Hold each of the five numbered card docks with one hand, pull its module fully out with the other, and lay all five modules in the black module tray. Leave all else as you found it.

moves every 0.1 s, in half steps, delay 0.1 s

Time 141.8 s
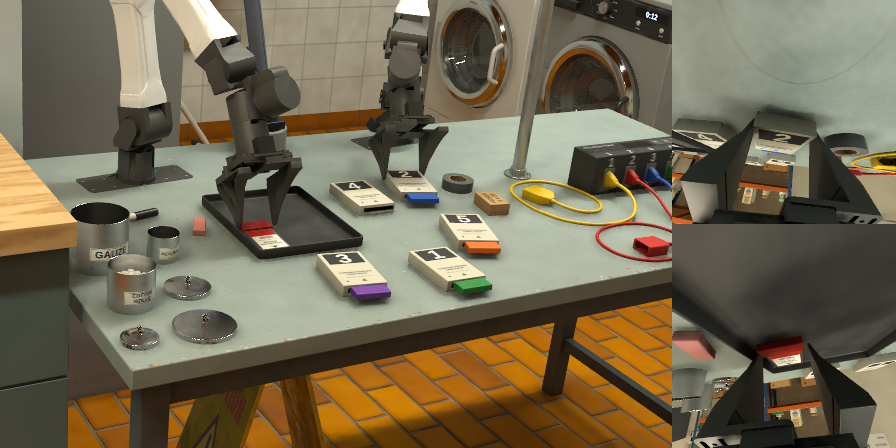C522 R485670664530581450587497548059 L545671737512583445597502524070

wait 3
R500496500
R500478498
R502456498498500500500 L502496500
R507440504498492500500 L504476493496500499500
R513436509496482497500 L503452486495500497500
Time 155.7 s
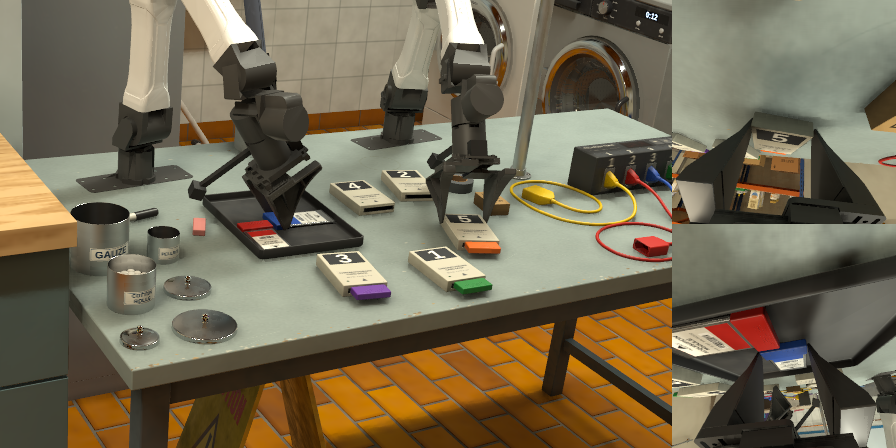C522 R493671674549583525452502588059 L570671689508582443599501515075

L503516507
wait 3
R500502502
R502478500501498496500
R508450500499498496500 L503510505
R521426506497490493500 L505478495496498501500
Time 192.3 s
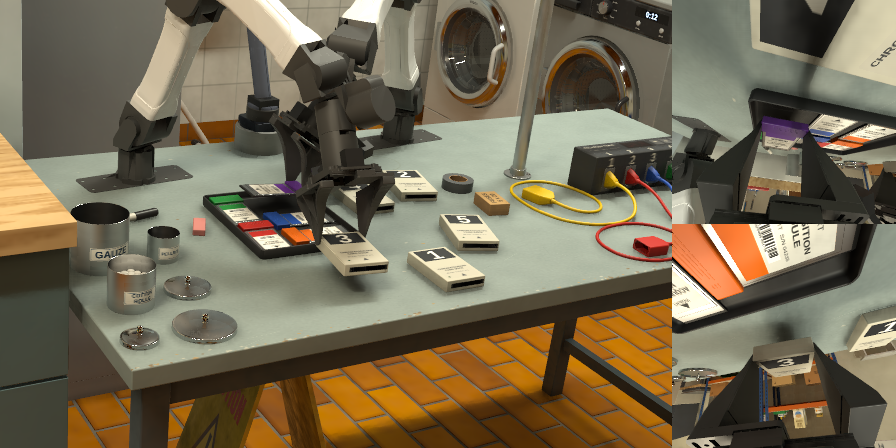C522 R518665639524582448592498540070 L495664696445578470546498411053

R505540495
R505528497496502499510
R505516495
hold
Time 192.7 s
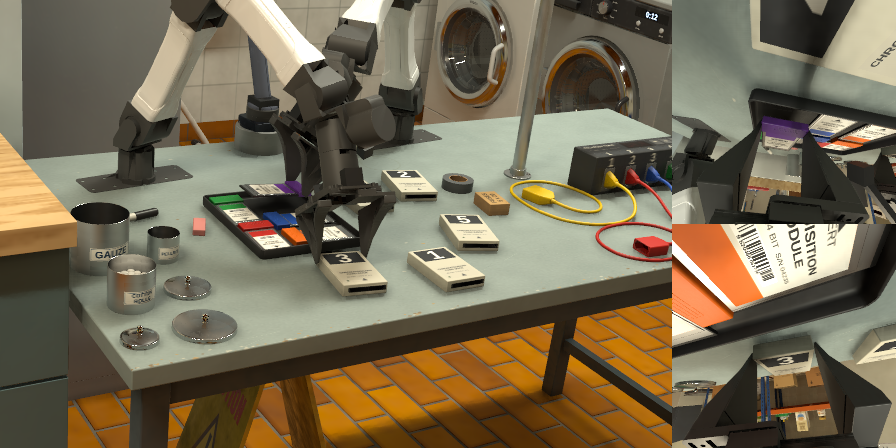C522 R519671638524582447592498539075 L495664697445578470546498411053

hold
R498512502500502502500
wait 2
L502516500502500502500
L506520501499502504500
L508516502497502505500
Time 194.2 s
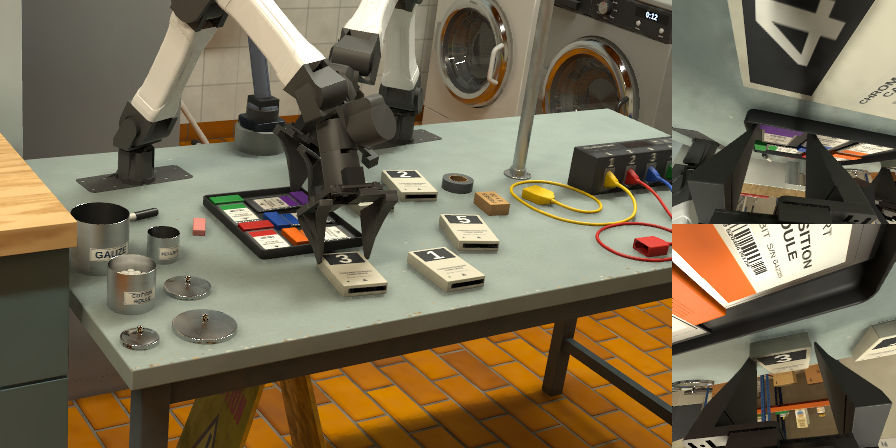C522 R519670638525581447592497539075 L498669698447580472545499411059

R498510500502500502500 L500508498
R493498496505496505500
R491480494509492506500 L500504498
R483442494504494503500 L500484498498500498500
R472410496498500500500 L503460496496500497500
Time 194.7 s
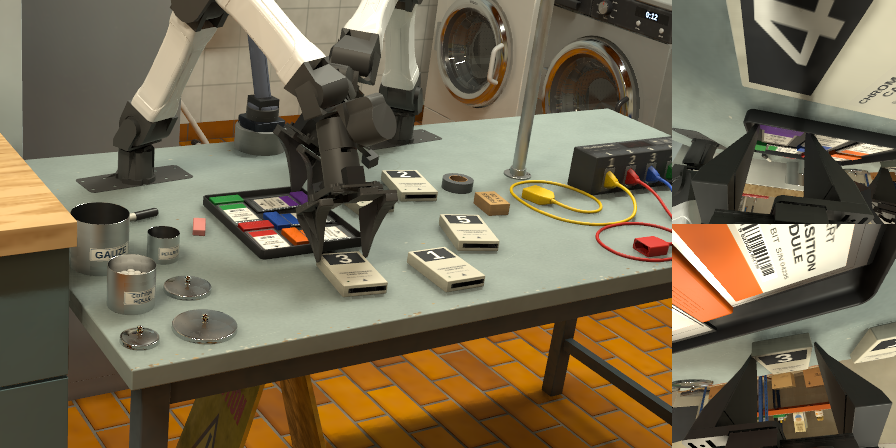C522 R518669638524583450591498541075 L498669698447580472545499411059

R452394513 L516442501
R443392521498500498500 L529426510494498499500
R448398516497500495500 L545426532496498499500
R459416510497502495500 L559434549498500502500
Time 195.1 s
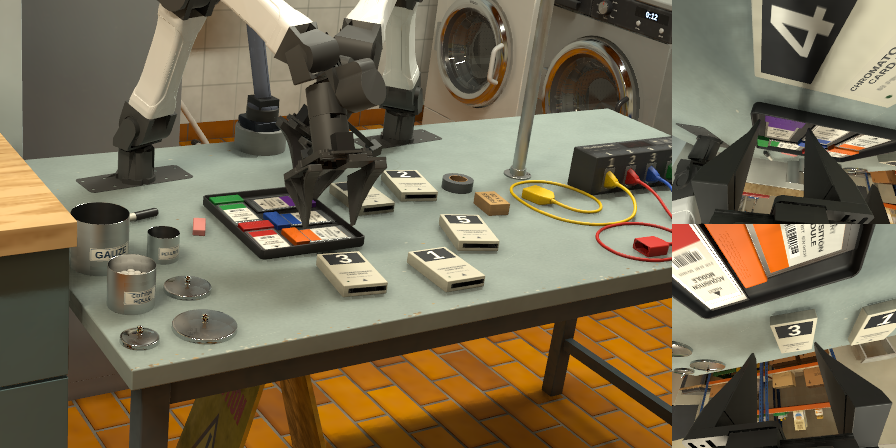C522 R511655640523583450591499541075 L500664699448581473546499411059

R474448505 L572446566
L575454573502500498500
R496484499498500498500 L575456571
L574456568502502498516
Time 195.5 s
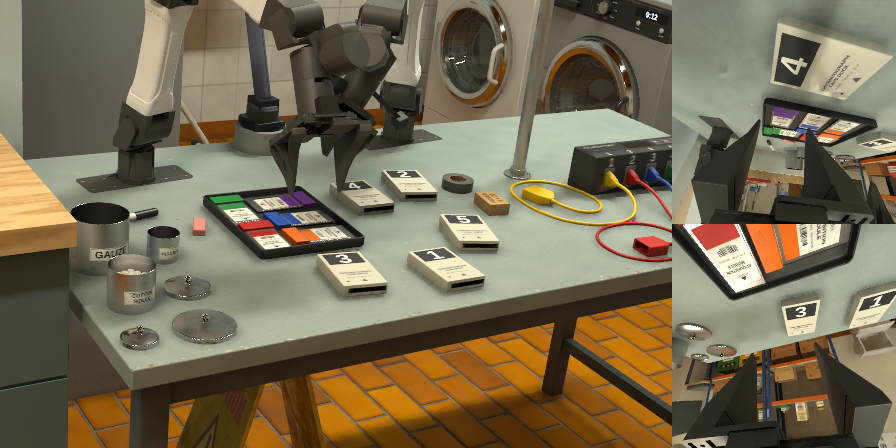C522 R506645642524583449592498540075 L514652710449581471547498412059

L564462558
L546470544
L525484528
L511492517
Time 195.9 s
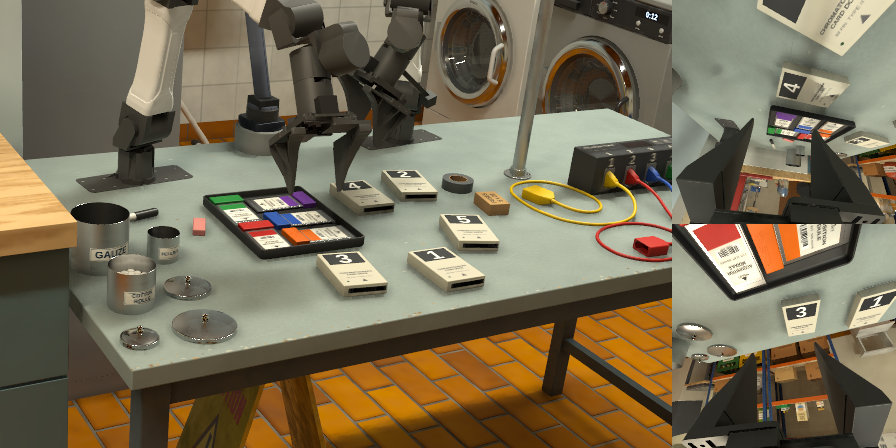C522 R506645642524583449592498540075 L524646717449581471546498411075

hold
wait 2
L500498508500500502500
hold
hold
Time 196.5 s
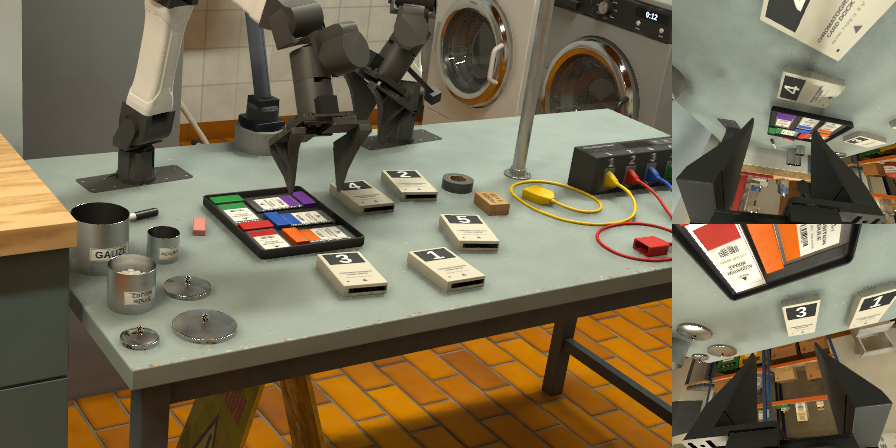C522 R506645642524583449592498540075 L526645719449581472546498411075

hold
hold
hold
hold
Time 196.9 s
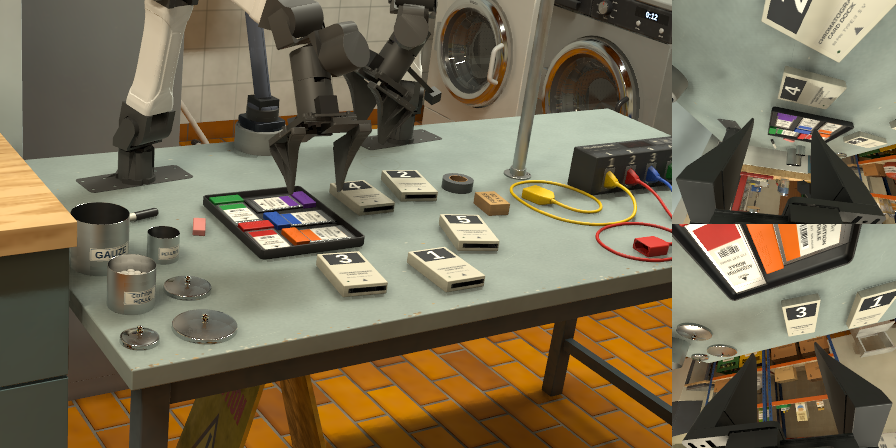C522 R506645642524583449592498540075 L526645719449581472546498411075

hold
hold
hold
hold
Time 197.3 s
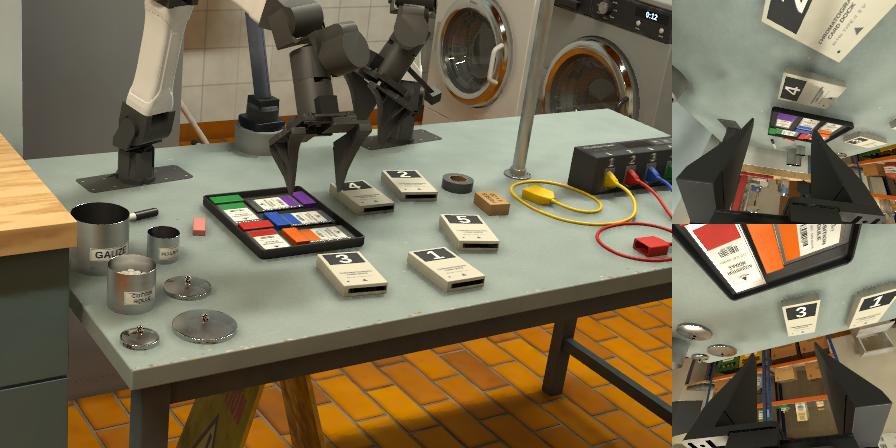C522 R506645642524583449592498540075 L526645719449581472546498411075

done
